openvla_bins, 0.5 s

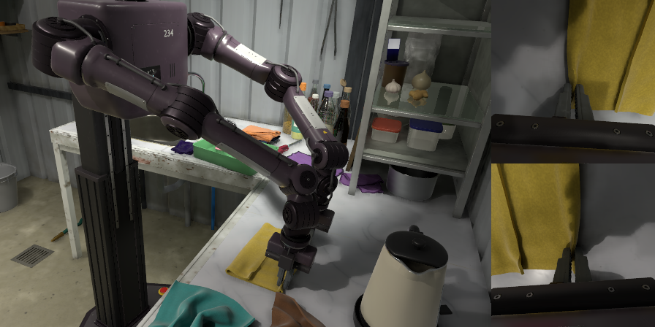R 94 296 950, -15 88 45, 90 31 -31, 5. L 172 229 1105, -14 88 46, -90 -31 30, 6. Camera 676, 5 -91 -42

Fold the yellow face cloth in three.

125 126 129 128 128 127 13 125 127 129 128 128 128 14
